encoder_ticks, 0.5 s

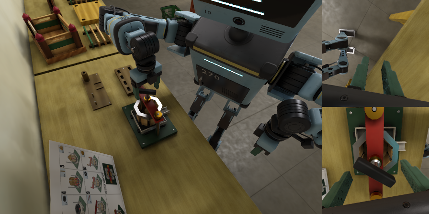R joints 136 49 -87 121 109 -98 -2, 407 -198 1040, 0 0 -100, -97 23 0, 88. L joints 148 65 -107 139 -74 87 -24, 341 257 982, 0 0 -100, 99 -11 0, 24. Torso joints 389. Base. Camera 774 129 1566, -50 -35 -79, -60 80 3
3598,2600,1059,3425,3288,934,2020,88,3728,2783,833,3625,1204,3043,1770,24,389,0,0,2048

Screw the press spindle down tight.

3568,2598,1095,3425,3278,913,1627,16,3728,2784,833,3625,1204,3042,1770,24,389,0,0,2048
